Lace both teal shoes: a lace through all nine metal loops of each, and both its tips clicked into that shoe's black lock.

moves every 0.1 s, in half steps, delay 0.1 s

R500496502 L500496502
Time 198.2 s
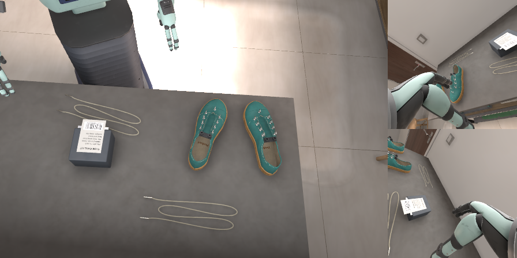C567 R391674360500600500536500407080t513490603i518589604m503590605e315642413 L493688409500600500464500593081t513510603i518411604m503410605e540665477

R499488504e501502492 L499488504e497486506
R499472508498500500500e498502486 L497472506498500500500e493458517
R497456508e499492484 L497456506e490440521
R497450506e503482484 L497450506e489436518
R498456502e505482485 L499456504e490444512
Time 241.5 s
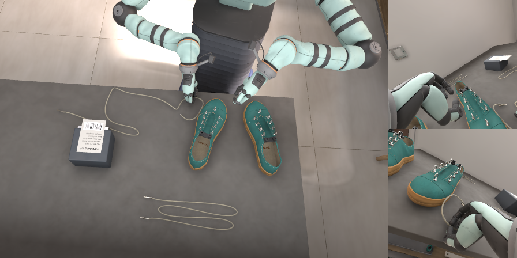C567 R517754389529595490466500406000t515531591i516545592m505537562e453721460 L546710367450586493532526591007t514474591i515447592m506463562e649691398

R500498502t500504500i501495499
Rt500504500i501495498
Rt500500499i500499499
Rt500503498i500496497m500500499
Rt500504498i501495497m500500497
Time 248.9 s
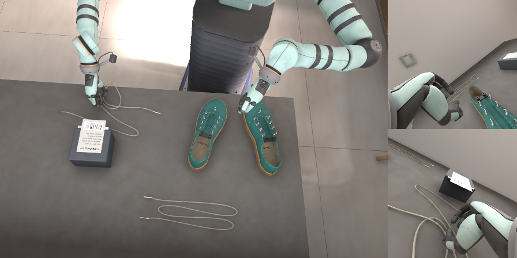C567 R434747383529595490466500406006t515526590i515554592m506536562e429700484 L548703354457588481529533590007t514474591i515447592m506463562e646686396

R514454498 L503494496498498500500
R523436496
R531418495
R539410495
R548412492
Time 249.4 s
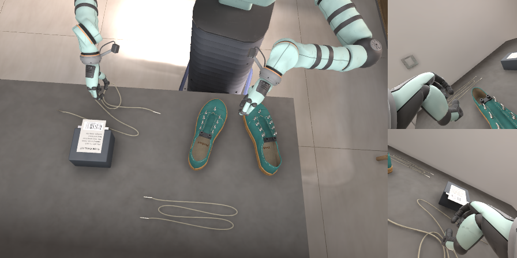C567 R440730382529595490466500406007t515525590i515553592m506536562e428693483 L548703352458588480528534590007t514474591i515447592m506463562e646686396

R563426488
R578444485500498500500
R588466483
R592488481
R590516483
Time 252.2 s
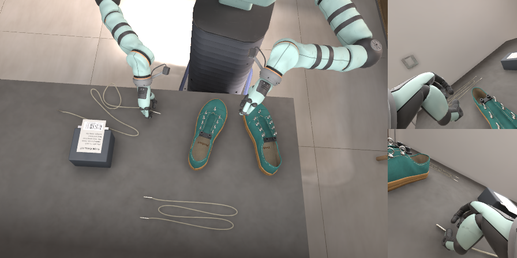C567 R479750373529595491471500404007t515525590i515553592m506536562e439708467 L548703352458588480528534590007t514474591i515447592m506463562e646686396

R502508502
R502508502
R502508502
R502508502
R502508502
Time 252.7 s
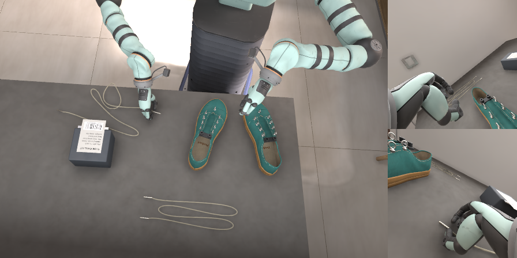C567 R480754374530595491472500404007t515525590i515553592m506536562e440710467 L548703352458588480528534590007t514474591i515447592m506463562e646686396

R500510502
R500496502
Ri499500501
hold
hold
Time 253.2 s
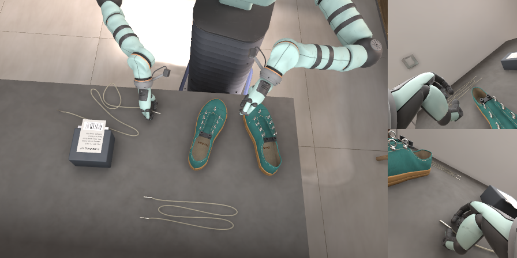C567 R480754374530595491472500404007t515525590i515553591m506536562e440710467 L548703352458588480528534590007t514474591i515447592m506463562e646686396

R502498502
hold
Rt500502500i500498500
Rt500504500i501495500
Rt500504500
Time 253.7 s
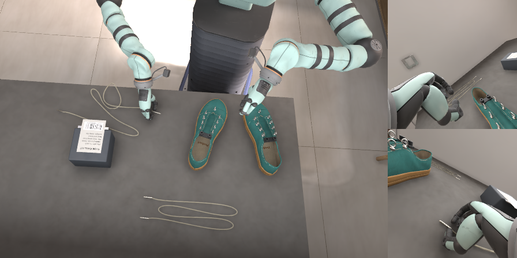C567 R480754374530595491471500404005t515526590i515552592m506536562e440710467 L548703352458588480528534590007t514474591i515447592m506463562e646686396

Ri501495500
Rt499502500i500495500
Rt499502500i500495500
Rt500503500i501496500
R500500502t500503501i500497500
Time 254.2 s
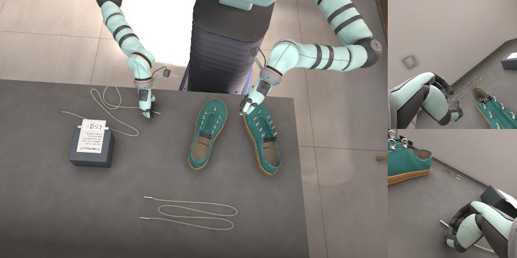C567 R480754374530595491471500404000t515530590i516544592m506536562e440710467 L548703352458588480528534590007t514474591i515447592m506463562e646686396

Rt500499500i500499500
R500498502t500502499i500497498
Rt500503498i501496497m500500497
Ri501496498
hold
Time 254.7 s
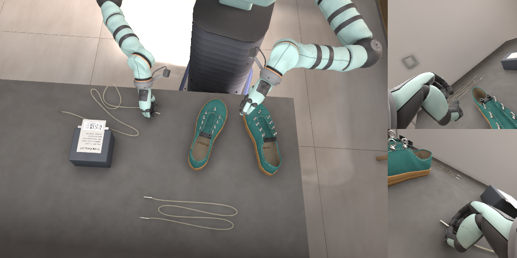C567 R480754374530595491472500404000t515531590i516543592m506536561e440710467 L548703352458588480528534590007t514474591i515447592m506463562e646686396

R502498502t500502500i500497499m500500497
hold
Rt500502499
hold
hold
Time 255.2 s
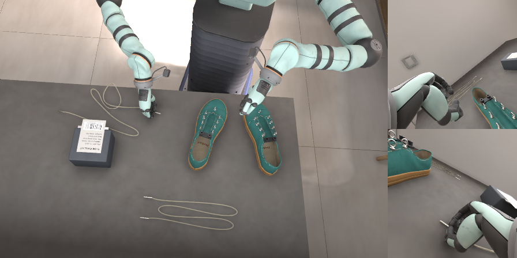C567 R480754374530595491471500404000t515531590i516543592m506536557e440710467 L548703352458588480528534590007t514474591i515447592m506463562e646686396

R502492502t501503499i501497498 L499506508496502501500
R502484502i501496498m500501499 L497514516491506505500
R500478502t500503499i500497498 L496524522487508506500
R504478503 L495532528483510507500
R517478505496502501500m500500501 L493536531481510507500
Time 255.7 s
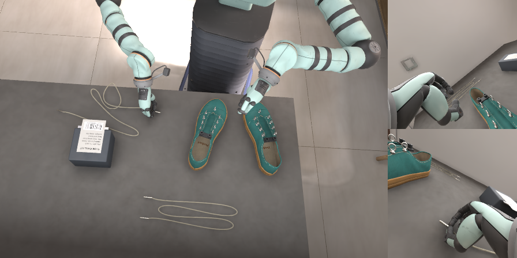C567 R480751374530595491471500404000t515531590i516543592m506537556e439708467 L547707356454585475531542585007t514474591i515447592m506463562e648693398

R535476508491506503500 L493540529479510507500
R561470512487510502500 L493542529480512509500
R584464516483512503500 L491542531480512509500
R594460518481514503500 L491542529480512509500
R596458518481516503500 L491542527480512509500e504554533
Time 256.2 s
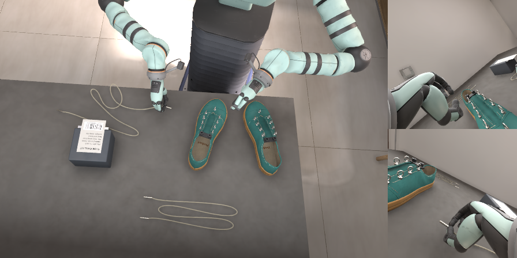C567 R495744376526594479464489407000t514531590i516543592m506537557e445715463 L544719363445576465536559572007t514474591i515447592m506463562e651708406

R597460516481516503500 L489544527480510509500e500554535
R595466512479514505500i501497498 L487544526480510509500e498556536
R587486501481514505500t501504499m500500499 L488542524481510507500e496554538
R577506491483514503500t501504498i501496498 L490538523483510507500e493552539
R559516488486512502500 L491530519487508506500e494542535
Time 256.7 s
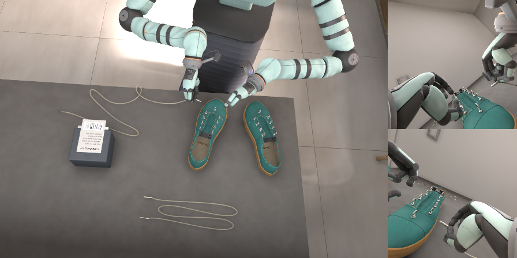C567 R520737377518589459452472417000t515531591i516543592m506537557e465726454 L541731369436564458537574556007t514474591i515447592m506463562e650723416

R540518489489508502500m500500499 L494522513489506504500e493530527
R521510495494502501500 L497510508
R506502501t500503499i500497498
Rm500500501 L497496504
L498496502
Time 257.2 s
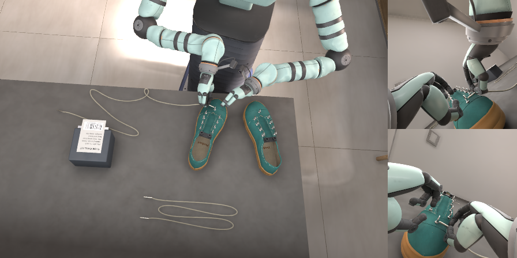C567 R528740375516586452448466422000t515531591i516543592m506537556e471728452 L540735372433560456537578550007t514474591i515447592m506463562e650727420

hold
hold
R498498502
R496498501
hold
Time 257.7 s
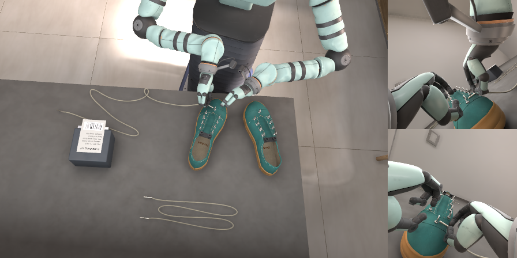C567 R527740375516586452448466421000t515531591i516543592m506537556e470728452 L540735372433560456537578550007t514474591i515447592m506463562e650727420

hold
hold
R502492502
R504488501
hold
hold
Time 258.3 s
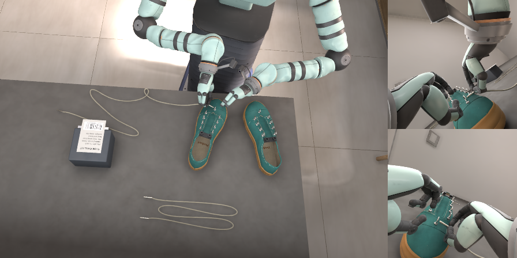C567 R528739375516586452448466421000t515531591i516543592m506537556e471728452 L540735372433560456537578550007t514474591i515447592m506463562e650727420

R507496497
R515496492
R520496489
R518496491
R511496496
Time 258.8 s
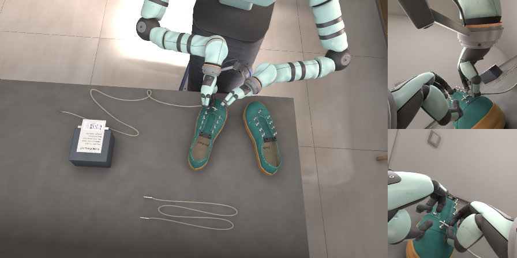C567 R531739372515586452448466421000t515531591i516543592m506537556e475728449 L540735371433560456537578550007t514474591i515447592m506463562e650727420

hold
hold
hold
L494500499511500494500
L489502494524502490500
L485504491530504489500
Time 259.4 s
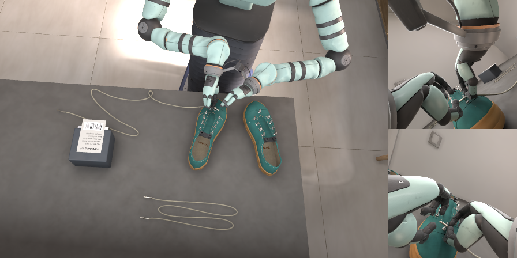C567 R532739372516586452448466421000t515531591i516543592m506537556e475728449 L539736371435564460539574555007t514474591i515447592m506463562e649723415

L485504491529502487500
L487508494522502490500
L487510496514502492500
L490504498
hold
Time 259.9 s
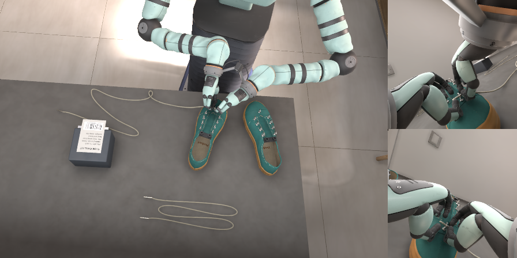C567 R532739372516586452448466421000t515531591i516543592m506537556e475728449 L536738369440576475546558567007t514475591i515447592m506463562e646715408

L498500502
hold
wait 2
L498500502502500500500t500495500i500505500
L498500502502500498500
Li500505500
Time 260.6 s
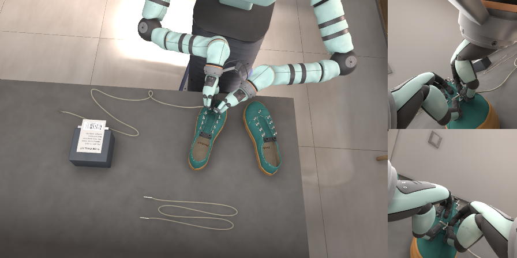C567 R532739372516586452448466421000t515531591i516543592m506537556e475728449 L536739369441577477547556568004t514473591i515449592m506463562e646714406

Lt500497500i501505500
Lt500498500i501505500
Lt500497500i501505500
Lt500496500
Lt500499499i500502499
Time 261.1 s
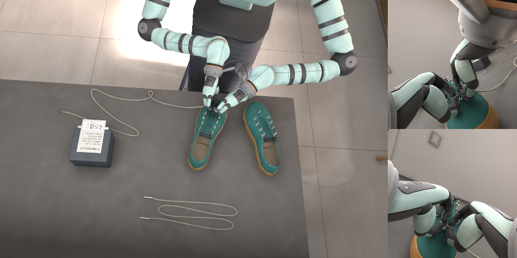C567 R532739372516586452448466421000t515531591i516543592m506537556e475728449 L535739369441577477547556568000t515468591i516456592m506463563e645714406

Lt500498497i500503497m500500498
Lt501498497m500500497
Lt501495498i501505497
Lt501494498m500500497
hold
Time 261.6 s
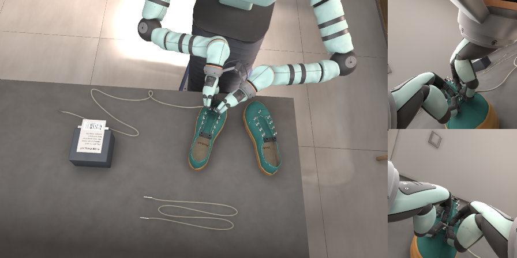C567 R532739372516586452448466421000t515531591i516543592m506537556e475728449 L535739369441577477547556568000t515469590i516457592m506463560e645714407

Lt501497499i501503499m500500497
hold
hold
Lt500497499i500503498
hold
L497496504
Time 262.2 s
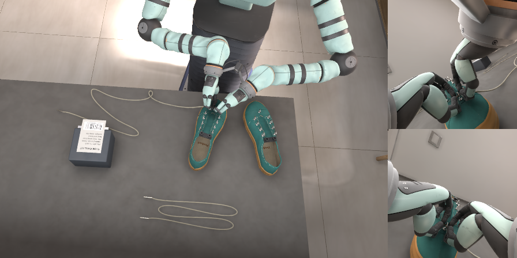C567 R532739372516586452448466421000t515531591i516543592m506537556e475728449 L535739369441577477547556568000t515468591i516457592m506463556e645714407

hold
hold
R500496502502500498500m500500501
Rt500501499i500500499m500500502
R500496502502500498500t500497499i499506499m500499503
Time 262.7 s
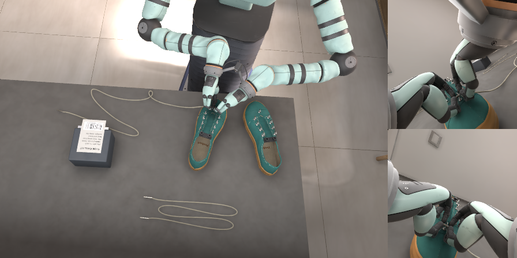C567 R532739372516587453448467421000t514531591i516543592m506537557e475728449 L535739369441577477547556568000t514468591i516457592m506463556e645714406

Rt500495501i499510500m499499504
R497492506t500495500
R497486508e494496497
R501478508499500496500m500501502e495494495 L509496495
R505474505497500491500 L520494487
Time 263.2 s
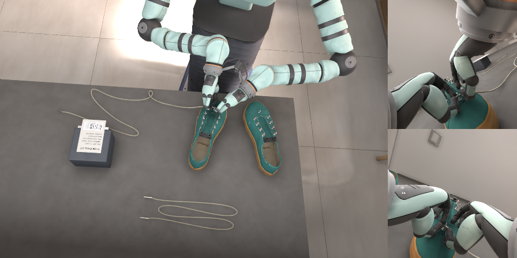C567 R531737373517587454448468421005t514526590i515553592m505536561e475728449 L535739369441577477547556568000t514468591i516456592m506463556e646714406

R510478500496498485500 L524490488494498497500
R513484494497496483500 L524484492487494492500
R514486492497496483500 L519480493480492486500e507486495
R514486492495496481500 L515478496476492484500e503486494
R512486492497498483500 L513478498474494485500e501492496
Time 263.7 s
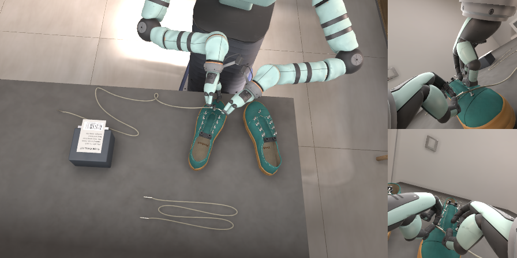C567 R535732371530582452446474420006t514526590i515553592m505537563e474727449 L542736366448578466548560564000t514468591i516457592m506463556e649710406

R509488495498498489500 L510480500478494488500
L506488499487496492500
R502496502498500498500
R500496502 L500496502
hold
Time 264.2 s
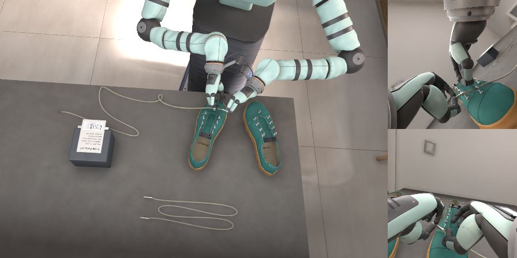C567 R537731370537579451445476420006t514526590i515553592m505537563e475727448 L544733364455577454551564557000t514468591i516456592m506463556e650710406

R500498502
R509504495501500504500
R516510489503500507500
R514512488503500505500
R510514491502500502500t500503500i500497499
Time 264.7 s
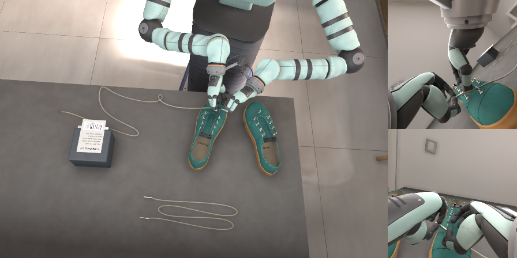C567 R539732368535581452445476420006t514526590i515553592m505537563e477727447 L544733365455577454551564557000t514468591i516456592m506463556e650710406

R505508497502500500500t500505500i500494499
R502500500502500498500
R500496502i500495500
Rt500502500i500495500
Rt500502500
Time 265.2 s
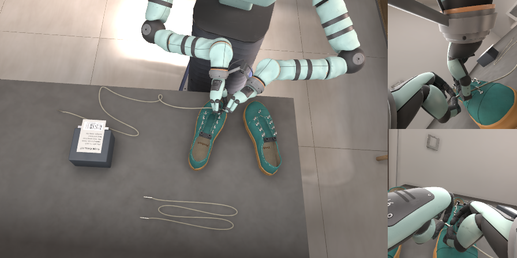C567 R541735367534582454445477419000t514530590i515547592m505537563e479727446 L544733365455577454551564557000t514468591i516456592m506463556e650710406

Rt500503500i500496500
Rt500499500i500499500
Rt501503498i501496498m500500499
Rt501504498m500500497
hold
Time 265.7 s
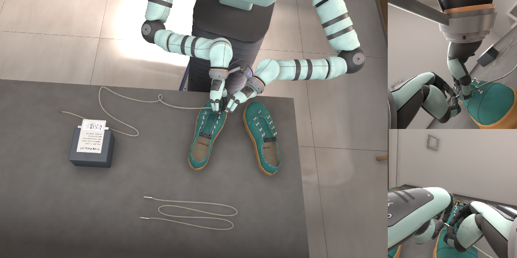C567 R541735367534582454445477419000t515532590i516544592m505537562e479727446 L544733365455577454551564557000t514468591i516456592m506463556e650710406

Rm500500497 Li501502499m500500501
R500496502t500503499m500500497 L497496504502500498500t500499500i500501500m500500501
Lt500501500i500499500m500500499
Rm500500498 L500498502502498498500t500502500m500500499
L502496502t500503500i499498500
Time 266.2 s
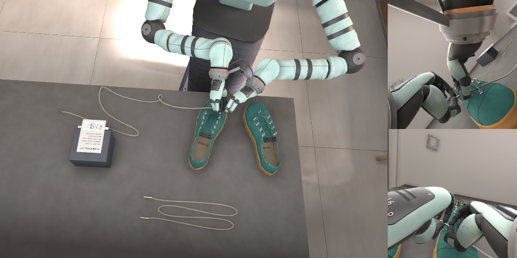C567 R541735367534582454445477419000t515532590i516544592m505537557e479727446 L544733365456578455552563558000t514469591i516456592m506463556e649709406

Rt500502499 L508490503t500503500i499497500
L516484503t500506500i499492500m500500502
L516482503503500507500i499492500
R498496502502500500500 L514484500508500512500t500502500
R490492500509498508500e494484487 L508490499511498516500m500500504
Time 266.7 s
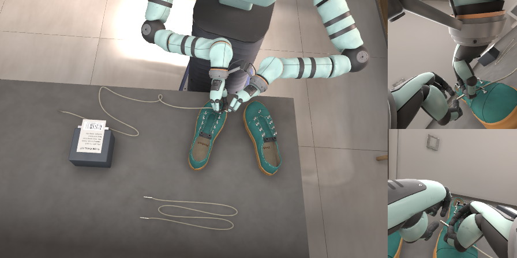C567 R541735367534582454445477419000t515532590i516544592m505537557e479726446 L547730365454577457549563560007t514475591i515448592m506463558e653707407

R480486497518496515500 L500498498513496520500
R477486494521496518500 L495502495513496520500i500500499m499500503
R475490494521496518500 L493506495513498520500
R476496496523496520500 L489510494512498522500m500500501
R480502497523496520500 L487512494513496520500
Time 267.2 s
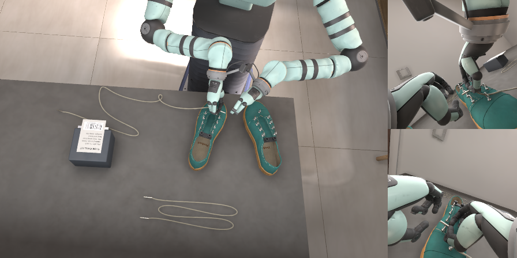C567 R535733365523593470451484414000t515532590i516544592m505537557e479721440 L546731363441573465536563569007t514474591i515447591m505463562e653714411

R482506497521496518500 L487512494511496518500e486528510
R484508497518498515500 L489510494509498516500
R492504499510498510500 L492506499507500509500
R498500502 L498500502501500504500
L500496502
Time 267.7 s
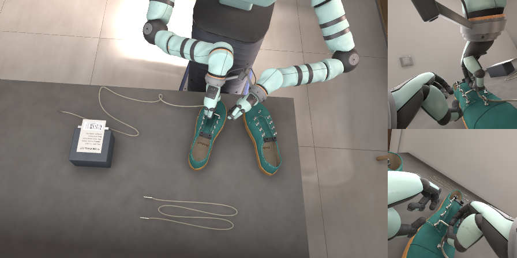C567 R531736365511598485455491411000t514532590i516544592m505537557e482718438 L543734362432567470526560575007t514474591i515447591m506463562e651719413

hold
hold
hold
R497502506503504507500
R497506508506506513500
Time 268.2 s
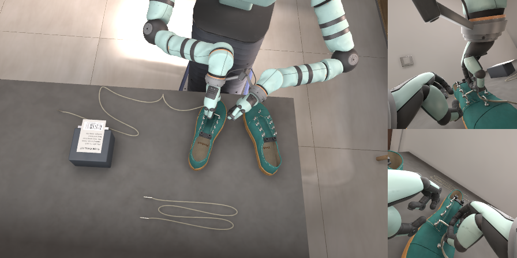C567 R531736365511598485455491411000t514532590i516544592m505537557e481718438 L544734362432566470526561575007t514474591i515447591m506463562e651719413

hold
R502498502501500504500
R506498499
R513498496e508488491
R517498493
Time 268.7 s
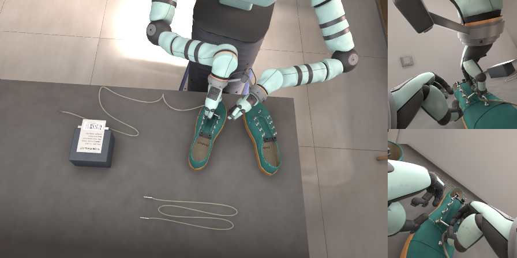C567 R531737365504599488454491412000t514532590i516544592m505537557e485718437 L544734362432566470526561575007t514474591i515447591m506463562e651719413

R517498493
hold
R502496502
hold
hold
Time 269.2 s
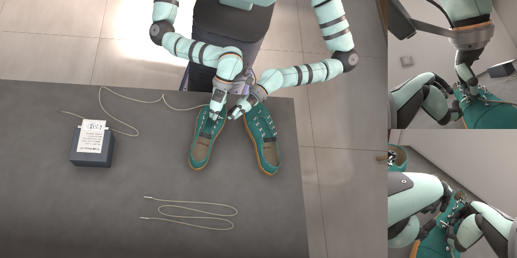C567 R535737363504599488454491412000t514532590i516544592m505537557e487716435 L544734362432566470526561575007t514474591i515447591m506463562e651719413

L491500503509498495500
L486504502516498489500
L482508499518498487500
L482508499518498487500
L484508499514500490500
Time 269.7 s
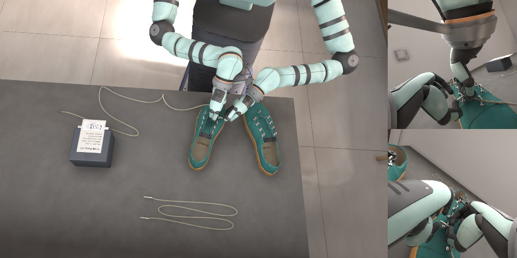C567 R535737363504599488454491412000t514532590i516544592m505537557e487716435 L541736361437574477529550582007t514474591i515447591m506463562e648715409

L488510500
L494504501502500498500
hold
hold
hold
L498496502502500500500t501496499i501505500
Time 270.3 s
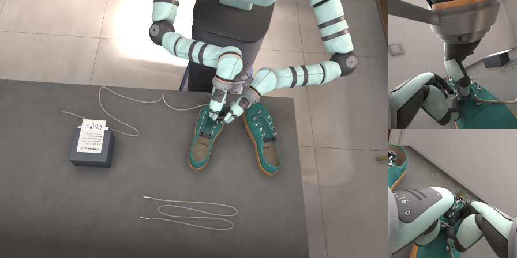C567 R535737363504599488454491412000t514532590i516544592m505537557e487716435 L539738361439577481530545584007t514474591i515447591m506463562e645713406

L498496502502500498500
L499498504502500498500i500505500
L499498504t500498500i500505500
Lt500498500i501505500
Lt500498500i501505500
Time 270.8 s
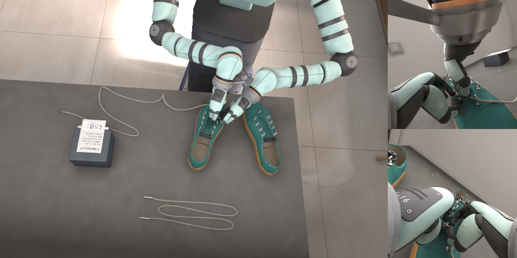C567 R535737363504599488454491412000t514532590i516544592m505537557e487716435 L539738361440578482530543585000t515470590i516454592m506463562e645713405

Lt500497500
Lt500496500i499500500
Lt500499499i500502499
Lt500498498i500504497m500500498
Rt500503499 Li501505497m500500497
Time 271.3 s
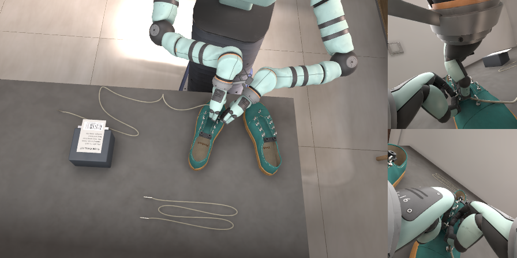C567 R535737363504599488454491412000t514532590i516544592m505537557e487716435 L539738361440578482530543585000t515468590i516456592m506463562e645713405

R500496502500500498500t501501499i500500499m500500501 Lt500497499
R500496502502500498500t500497500i499506500m500500504 Lt501496499i501505498m500500497
R500496502502500498500t500494500i498509500m500500505 Lt501495498
R498494502i499508500m500500504 Lt501497498i501504498m500500497
R497486504 Lt500498499i500502499
